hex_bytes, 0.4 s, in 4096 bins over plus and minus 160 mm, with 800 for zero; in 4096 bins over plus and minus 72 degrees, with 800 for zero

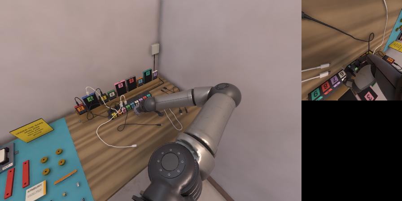R -60 582 495, 3 55 84, -81 51 -30, 4, tips 16 27 90, 15 49 92, 5 38 53, -8 36 47. Base. Head -63 46. Camera 1493, 0 72 69, 100 0 0

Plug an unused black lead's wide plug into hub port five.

54E8EE99A5916A497DFFF800800800800800800800800800800800800800800800800800
